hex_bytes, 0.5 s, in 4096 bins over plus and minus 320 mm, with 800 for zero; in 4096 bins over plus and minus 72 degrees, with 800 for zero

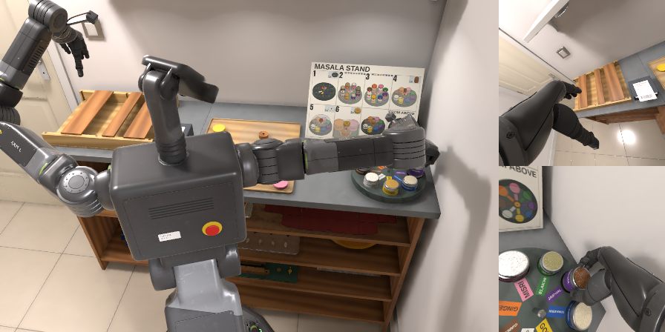R 536 978 1088, 0 100 0, 94 0 35, 44, tips 16 16 124, 24 75 125, 6 75 125, -10 43 56, -22 42 51. L -537 588 1169, 0 100 1, 18 1 -98, 96, tips 15 12 123, 21 -106 124, 4 -106 125, -13 -107 122, -28 -104 102. Base. Camera 1053, -3 66 75, 100 5 0

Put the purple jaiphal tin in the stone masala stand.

802801879800800800B2B800800800800800800800800800800800800800800800800800800800800800000800800800800800800800800800800800800800800800800800800
